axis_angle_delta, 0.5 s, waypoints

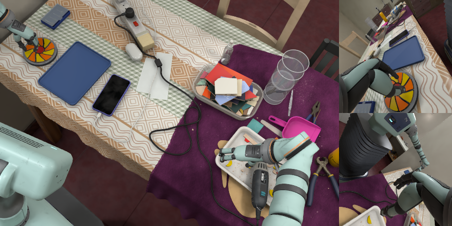R 550 -275 171, 1 12 -99, -45 89 11, 61, tips 12 3 105, 18 76 105, 3 76 105. L 467 510 60, -10 -5 -99, -56 83 1, 12, tips 13 -22 105, 13 -57 105, 5 -36 62. Base. Camera 134 -292 1155, 38 23 -90, 63 -77 7

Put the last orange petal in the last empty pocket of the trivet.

right position: 0.0 0.0 0.0; rotation: 0.99 -0.12 0.02 0.1; gripper: 6.1; thumb: 0.0 0.0 0.0; index: -0.1 0.1 0.0; middle: 0.0 0.0 0.0
left position: 4.0 0.7 3.0; rotation: 0.17 -0.18 0.97 15.2; gripper: 4.4; thumb: 0.0 2.2 0.0; index: -0.1 -2.2 0.0; middle: 0.0 0.0 0.0
base: 0.0 0.0 0.0
